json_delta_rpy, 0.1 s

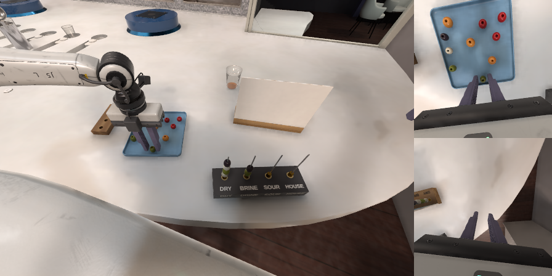R 599 -395 177, 0 0 -100, -24 -97 0, 30. L 365 303 29, 0 0 -100, 32 -95 0, 28. Base. Head 20 51. Camera 142 26 444, 60 22 -77, 34 -94 0

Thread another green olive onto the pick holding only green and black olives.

{"left": {"position": {"x": 0.0, "y": 0.4, "z": -1.0}}}
